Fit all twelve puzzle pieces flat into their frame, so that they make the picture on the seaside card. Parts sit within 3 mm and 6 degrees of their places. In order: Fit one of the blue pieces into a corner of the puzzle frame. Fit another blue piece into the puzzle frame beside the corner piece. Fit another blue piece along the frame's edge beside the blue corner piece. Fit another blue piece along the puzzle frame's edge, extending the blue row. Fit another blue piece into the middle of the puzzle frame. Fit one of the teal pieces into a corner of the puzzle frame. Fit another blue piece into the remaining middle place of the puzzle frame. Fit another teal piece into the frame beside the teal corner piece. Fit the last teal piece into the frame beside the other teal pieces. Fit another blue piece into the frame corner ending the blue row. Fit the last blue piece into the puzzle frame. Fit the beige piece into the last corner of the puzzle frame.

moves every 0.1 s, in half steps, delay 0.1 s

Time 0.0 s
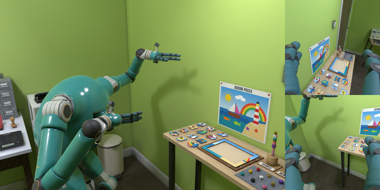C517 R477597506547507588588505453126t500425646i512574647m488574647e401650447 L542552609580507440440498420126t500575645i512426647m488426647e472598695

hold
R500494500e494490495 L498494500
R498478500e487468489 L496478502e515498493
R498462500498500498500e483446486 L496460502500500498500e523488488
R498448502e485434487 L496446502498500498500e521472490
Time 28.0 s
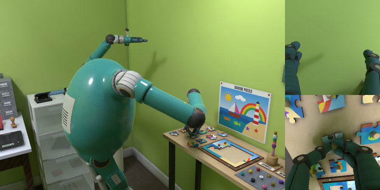C517 R568657573500600500591500541003t500490645i512511647m488509647e554604499 L499529698596506526526498403126t500575645i512426647m488426647e392580697

Rt500501500i500499500m500499499
hold
Ri500500499m500500499
Rt500501499
hold
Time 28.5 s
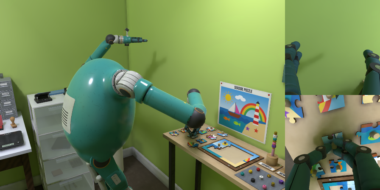C517 R568657573500600500591500541002t500490646i512511647m488508647e554604499 L499529698596506526526498403126t500575645i512426647m488426647e392580697

hold
R500490500
R502478498500498500500
R511466493500492500500
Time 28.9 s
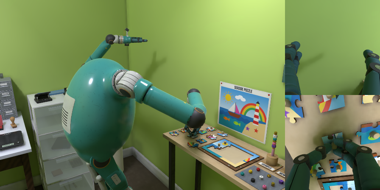C517 R568655573500600500591500541002t500490645i512511646m488508647e555603499 L499529698596506526526498403126t500575645i512426647m488426647e392580697

R519462486500482500500
R533470473500470500500
R546480460500458500500
R557490449500446500500
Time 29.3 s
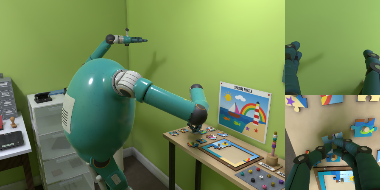C517 R573649569500600500585500553002t500490645i512511646m488508647e556598497 L499529698596506526526498403126t500575645i512426647m488426647e392580697

R565498444500438500500
R567502442500436500500
R567500442500436500500
R567500442500436500500
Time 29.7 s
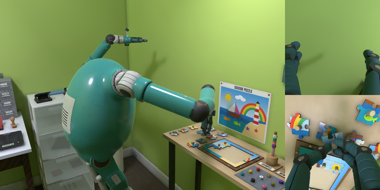C517 R588648556500600500550500587002t500490645i512511646m488508647e556590488 L499529698596506526526498403126t500575645i512426647m488426647e392580697

R569500442500436500500
R567500442500436500500
R567500444500436500500
R561502449500442500500
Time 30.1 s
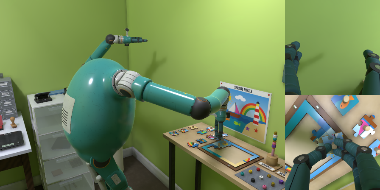C517 R603648543499600500504500600002t500490645i512511646m488508647e556586485 L499529698596506526526498403126t500575645i512426647m488426647e392580697

R552502456500450498500
R539504469500462498500
R526508480498476498500
R511520491498488500500
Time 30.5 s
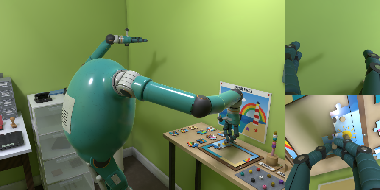C517 R613649535500600500472499596002t500490645i512511646m488508647e556585486 L499529698596506526526498403126t500575645i512426647m488426647e392580697

R502528496500496500500
R500522500
hold
hold
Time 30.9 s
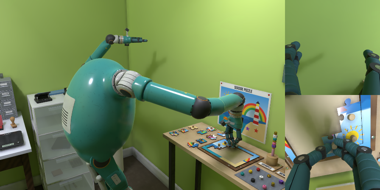C517 R614653534500600500468500595002t500490645i512511646m488508647e556587487 L499529698596506526526498403126t500575645i512426647m488426647e392580697

hold
R500502498
R500504498500498500500
R500506498
R498506500
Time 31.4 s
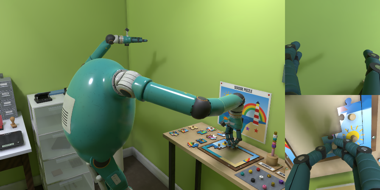C517 R614654534500600500468500595002t500490645i512511646m488508647e556587487 L499529698596506526526498403126t500575645i512426647m488426647e392580697

R500508500
R500508500
R500510500
R500510500
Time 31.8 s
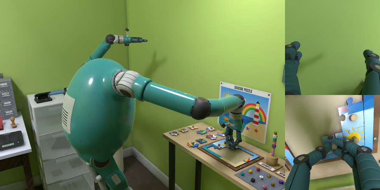C517 R614655534500600500468500595002t500490645i512511646m488508647e556588487 L499529698596506526526498403126t500575645i512426647m488426647e392580697

hold
hold
Ri500499500
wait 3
R500502502500502500500
hold
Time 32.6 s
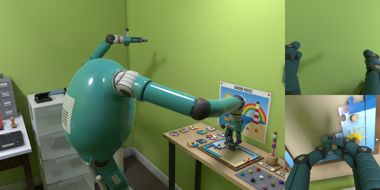C517 R614656534500600500468500595002t500490645i512511647m488508647e556589487 L499529698596506526526498403126t500575645i512426647m488426647e392580697

Rt500499500i500501500m500501500
Rt500498500i500503500m500503500
Rt500496500i500504500m500504500
Rt500495500i500505500m500505500
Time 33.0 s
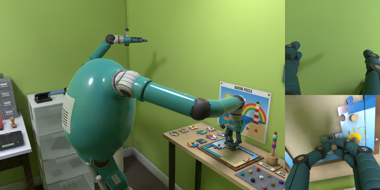C517 R614657534500600500469500595005t500489645i512512646m488509646e556589487 L499529698596506526526498403126t500575645i512426647m488426647e392580697

Ri500503500m500505500
Ri500501500
R500496500t500496500i500503500m500505500
R500482500t500496500m500505500
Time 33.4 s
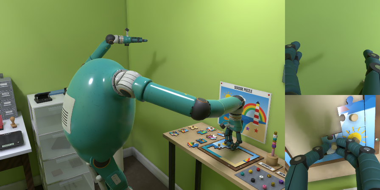C517 R614656534500600500468500595015t500484645i512516646m488515646e556589487 L499529698596506526526498403126t500575645i512426647m488426647e392580697

R502466500
R501468510500502500500m500502500e506480501
R500480524500506500500
R500490546500512500500
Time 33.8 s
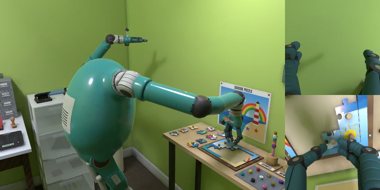C517 R614650536500600500470500596021t500480645i512518647m488519646e557586488 L499530698596506526526498403126t500575645i512426647m488426647e393580697

R500494566502518500500
R501498580502524498500
R500500590500526498500
R500500594500528498500
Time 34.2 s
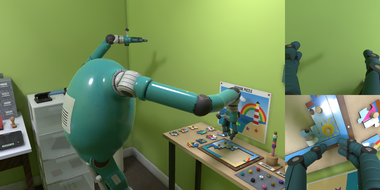C517 R614650550501600501484499599021t500480645i512518647m488519646e560587495 L499529698596506526526498403126t500575645i512426647m488426647e393580697

R500500594502528498500
R500502586502524498500
R499504574500520498500
R501508554500516498500
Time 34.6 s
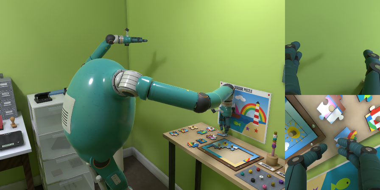C517 R614650570502600502503498600021t500480645i512518647m488519646e562590512 L499529698596506526526498403126t500575645i512426647m488426647e393580697

R501510534500510498500
R501508516
hold
hold
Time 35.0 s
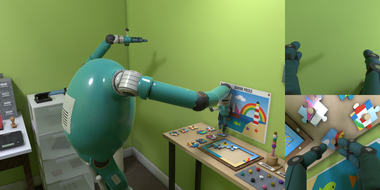C517 R614651576503600501510498600021t500480645i512518647m488519646e563591520 L499529698596506526526498403126t500575645i512426647m488426647e393580697

hold
R498508498
R498516498
R500520498
R500518498t500504500i500496500m500496500
